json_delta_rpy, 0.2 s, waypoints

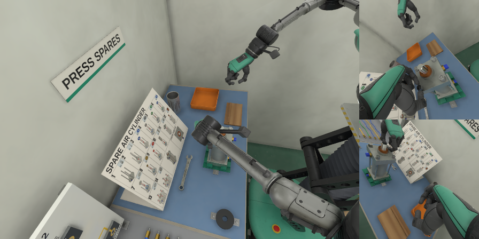R 442 -227 230, -1 0 -100, 90 43 -1, 7, tips 18 31 107, 18 63 108, 7 44 74, -10 40 66, -21 39 59. L 515 72 181, 0 0 -100, -14 99 0, 8, tips 18 -30 107, 18 -63 108, 7 -43 74, -10 -40 66, -21 -39 59. Base. Camera 475 452 729, 25 -63 -74, -96 -26 -10

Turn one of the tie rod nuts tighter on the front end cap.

{"right": {"position": {"x": 0.0, "y": 0.2, "z": 0.1}, "thumb": {"thumb_x": -0.3, "thumb_y": -0.5, "thumb_z": 0.1}, "index": {"index_x": 0.0, "index_y": -0.1, "index_z": 0.0}, "middle": {"middle_x": 0.0, "middle_y": 0.1, "middle_z": -0.1}, "ring": {"ring_x": 0.0, "ring_y": 0.0, "ring_z": 0.1}, "little": {"little_x": 0.3, "little_y": 0.1, "little_z": -0.1}}, "left": {"position": {"x": 0.3, "y": -0.1, "z": 0.6}, "rotation": {"roll": -0.1, "pitch": -0.5, "yaw": 9.5}, "grip": 0.08, "thumb": {"thumb_x": 0.1, "thumb_y": 0.1, "thumb_z": -0.5}, "index": {"index_x": -0.1, "index_y": 0.3, "index_z": 0.0}, "middle": {"middle_x": 0.0, "middle_y": -0.2, "middle_z": -0.2}, "ring": {"ring_x": 0.0, "ring_y": 0.0, "ring_z": 0.4}, "little": {"little_x": 0.3, "little_y": 0.0, "little_z": 0.1}}, "base": {"forward": 0.0, "left": -0.1, "turn_left": 0.0}}
